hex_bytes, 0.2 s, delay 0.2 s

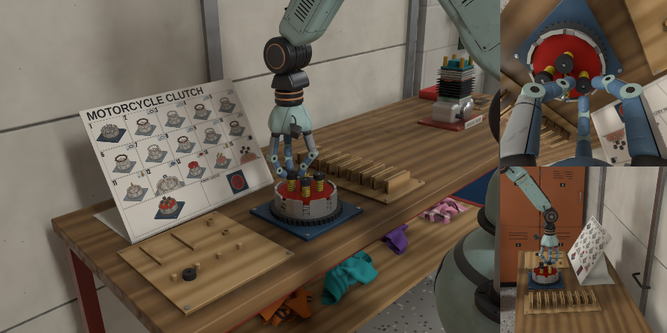R 68 385 944, 0 100 1, -89 0 45, 26, tips 0 -21 147, 19 11 147, -18 11 146. Base. Camera 1334, -2 37 93, 100 6 0

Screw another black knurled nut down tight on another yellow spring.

8008008007EE7F7243D04800800800800800800800800800800800800
